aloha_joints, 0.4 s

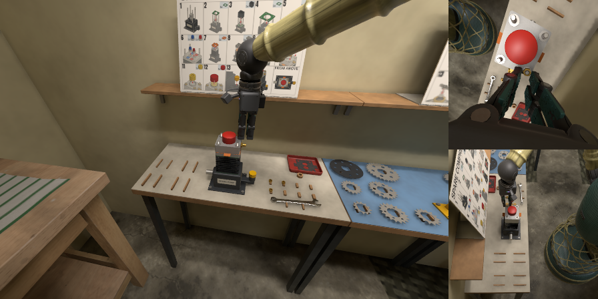R joints 155 17 35 106 -30 -64 133, 655 -61 222, 0 1 -100, 100 -2 0, 18. Torso joints 443. Camera 138 2 509, 82 2 -57, 2 -100 0
[2.701, 0.289, 0.610, 1.853, -0.527, -1.111, 2.328, 0.16, 0.443]

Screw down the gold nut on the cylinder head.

[2.559, 0.400, 0.797, 1.810, -0.713, -1.227, 1.652, 0.16, 0.443]
